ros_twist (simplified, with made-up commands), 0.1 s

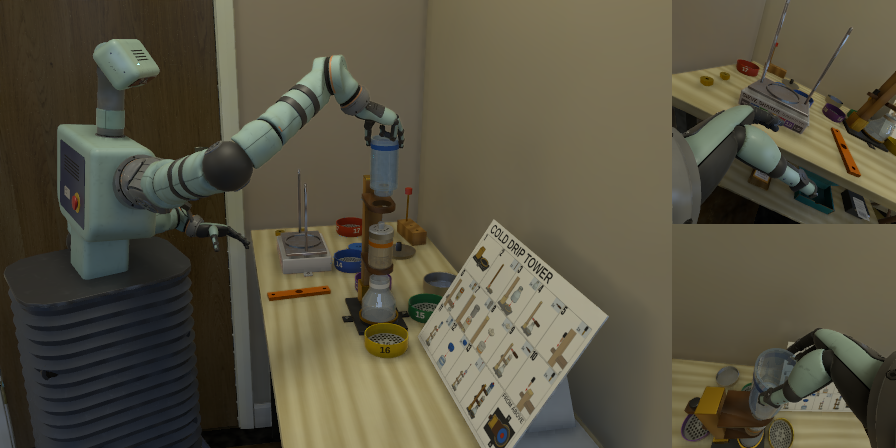R 489 -499 1245, 35 32 -88, 66 -75 -1, 39, tips 12 5 106, 12 74 107, 5 38 53. L 335 -22 876, 8 -92 -39, -99 -13 11, 81, tips 13 10 103, 18 -89 104, 3 -90 105. Base. Camera -382 -1583 1570, 53 77 -35, 83 -56 0

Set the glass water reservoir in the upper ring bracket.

right_twist: {linear: {x: -0.008, y: 0.004, z: -0.033}, angular: {x: -0.02, y: 0.03, z: 0.05}}
right_gripper: {position: 0.024}
right_thumb: {thumb_x: 0.000, thumb_y: 0.000, thumb_z: 0.000}
right_index: {index_x: 0.000, index_y: 0.000, index_z: 0.000}
right_middle: {middle_x: 0.000, middle_y: 0.000, middle_z: 0.000}
left_twist: {linear: {x: 0.000, y: 0.000, z: 0.000}, angular: {x: 0.00, y: 0.00, z: 0.00}}
left_gripper: {position: 0.081}
left_thumb: {thumb_x: 0.000, thumb_y: 0.000, thumb_z: 0.000}
left_index: {index_x: 0.000, index_y: 0.000, index_z: 0.000}
left_middle: {middle_x: 0.000, middle_y: 0.000, middle_z: 0.000}
cmd_vel: {linear: {x: 0.000, y: 0.000}, angular: {z: 0.00}}
